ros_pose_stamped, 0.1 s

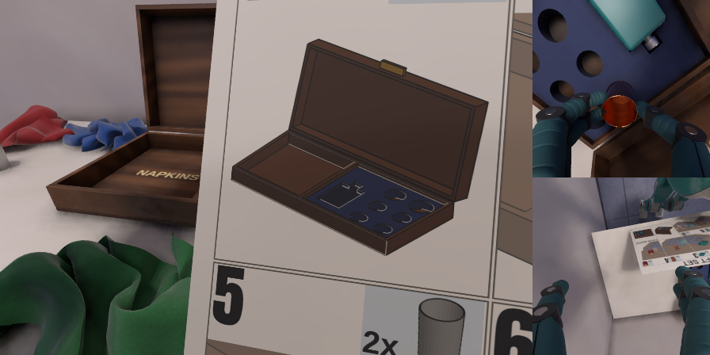R 310 -393 476, 0 0 -100, 0 100 0, 126, tips 0 -75 146, 12 74 147, -12 74 147. L 592 71 76, 0 0 -100, 61 79 0, 34, tips 0 25 145, 12 -25 146, -12 -26 147. Base. Head 17 29. Camera 195 27 204, 84 26 -48, 30 -96 0
right_pose: {position: {x: 0.3103, y: -0.3933, z: 0.4757}, orientation: {x: 0.001, y: 1.000, z: -0.001, w: 0.001}}
right_gripper: {position: 0.1261}
right_thumb: {thumb_x: 0.0000, thumb_y: -0.0749, thumb_z: 0.1456}
right_index: {index_x: 0.0115, index_y: 0.0736, index_z: 0.1467}
right_middle: {middle_x: -0.0115, middle_y: 0.0736, middle_z: 0.1467}
left_pose: {position: {x: 0.5921, y: 0.0707, z: 0.0758}, orientation: {x: -0.324, y: -0.946, z: -0.001, w: 0.002}}
left_gripper: {position: 0.0339}
left_thumb: {thumb_x: 0.0000, thumb_y: 0.0252, thumb_z: 0.1452}
left_index: {index_x: 0.0115, index_y: -0.0253, index_z: 0.1460}
left_middle: {middle_x: -0.0115, middle_y: -0.0263, middle_z: 0.1465}
base: {forward: 0.0000, left: 0.0000, turn_left: 0.000}
head: {pan: 0.301, tilt: 0.498}

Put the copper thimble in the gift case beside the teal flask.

right_pose: {position: {x: 0.3103, y: -0.3933, z: 0.4756}, orientation: {x: 0.001, y: 1.000, z: -0.001, w: 0.001}}
left_pose: {position: {x: 0.5921, y: 0.0707, z: 0.0658}, orientation: {x: -0.324, y: -0.946, z: -0.001, w: 0.002}}
left_gripper: {position: 0.0194}
left_thumb: {thumb_x: 0.0000, thumb_y: 0.0157, thumb_z: 0.1425}
left_index: {index_x: 0.0115, index_y: -0.0178, index_z: 0.1442}
left_middle: {middle_x: -0.0115, middle_y: -0.0169, middle_z: 0.1444}
head: {pan: 0.299, tilt: 0.497}
